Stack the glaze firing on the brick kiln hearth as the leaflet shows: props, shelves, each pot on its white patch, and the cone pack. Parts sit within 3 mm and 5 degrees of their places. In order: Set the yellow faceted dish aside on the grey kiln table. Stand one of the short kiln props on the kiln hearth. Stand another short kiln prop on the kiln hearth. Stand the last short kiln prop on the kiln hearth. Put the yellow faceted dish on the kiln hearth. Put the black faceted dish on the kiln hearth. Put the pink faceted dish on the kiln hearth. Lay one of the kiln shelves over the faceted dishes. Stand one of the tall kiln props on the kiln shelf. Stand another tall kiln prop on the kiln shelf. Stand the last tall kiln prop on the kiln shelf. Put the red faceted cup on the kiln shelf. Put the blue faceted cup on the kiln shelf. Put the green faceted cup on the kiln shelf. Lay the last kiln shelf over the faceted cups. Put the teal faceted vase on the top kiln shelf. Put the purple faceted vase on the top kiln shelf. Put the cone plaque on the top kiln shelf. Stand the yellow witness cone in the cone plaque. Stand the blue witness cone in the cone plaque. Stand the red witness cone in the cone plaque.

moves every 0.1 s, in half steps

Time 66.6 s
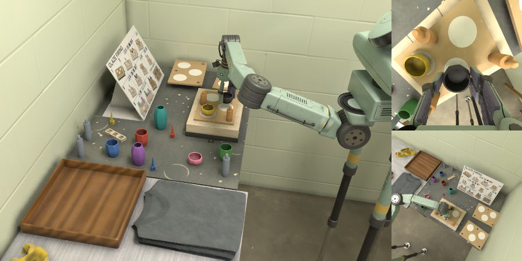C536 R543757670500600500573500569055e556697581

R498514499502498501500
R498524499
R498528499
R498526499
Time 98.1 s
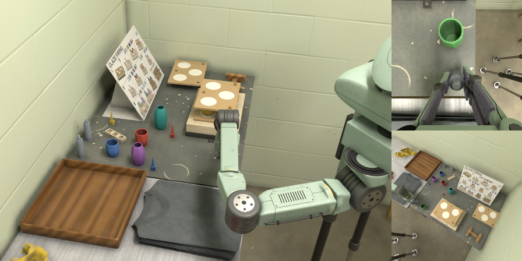C536 R538773578505597525598500481026e539730474

hold
R500492500500500500492
R500482500
R500464504e498488506
R502446507e496478516
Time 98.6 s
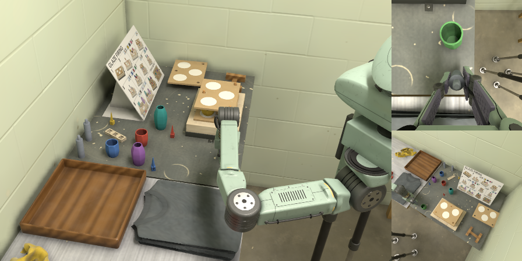C536 R538770578505597525598500481026e539729474

R504432525
R507424551
R511422574
R514420588
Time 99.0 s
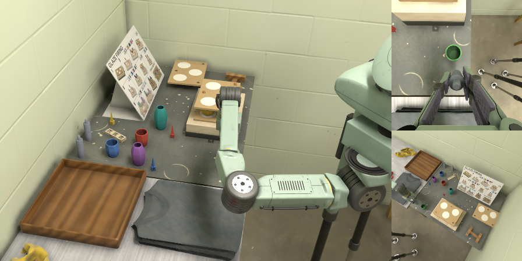C536 R539754588505597525598500481025e537719486

R514420595
R515422597
R515424599
R512428600
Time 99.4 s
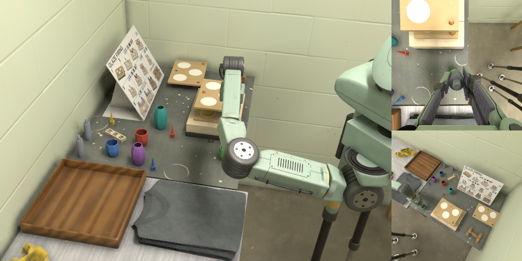C536 R542737609506597525598499481025e539707508

R511434604
R509446610
R507464607
R507486596
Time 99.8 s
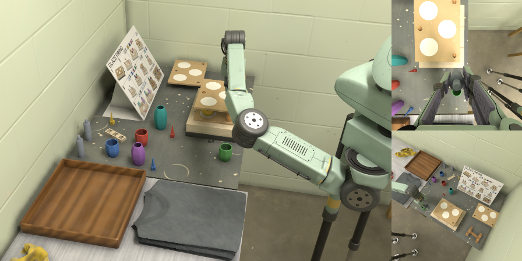C536 R544725632506597524598499480025e549699533

R506506577
R502522554
R499526532
R498524510
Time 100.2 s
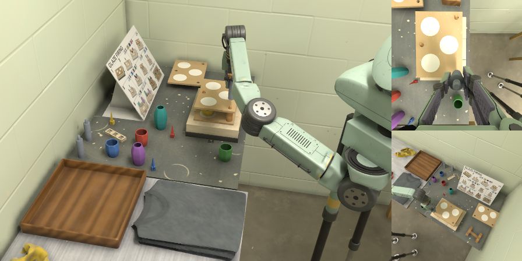C536 R545728644505597525598500481025e555699545

R499516502
R498510499
hold
hold
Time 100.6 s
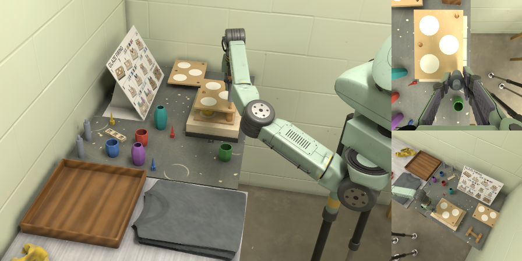C536 R545731644505597525598500481025e555701544

hold
R500508500
R500518500
R498528499
R499532497497500501500
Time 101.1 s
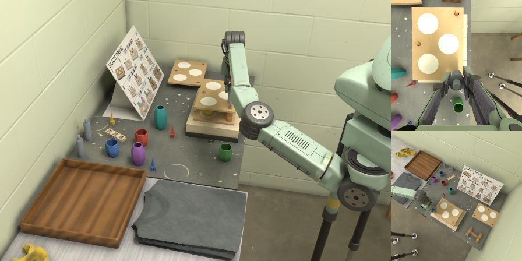C536 R545734644505597525598500481025e554702543

R501530498
R500524500500500500500
R500516500
R500510500e497514501
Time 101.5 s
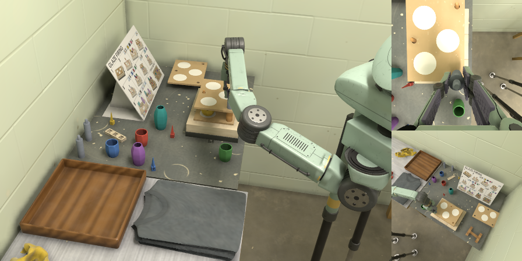C536 R545740644505597525598500481026e552705543

hold
hold
hold
R500502500500500500522
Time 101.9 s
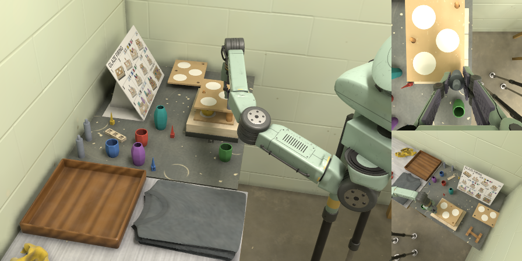C536 R545740644505597525598500481025e552706543

hold
hold
hold
hold
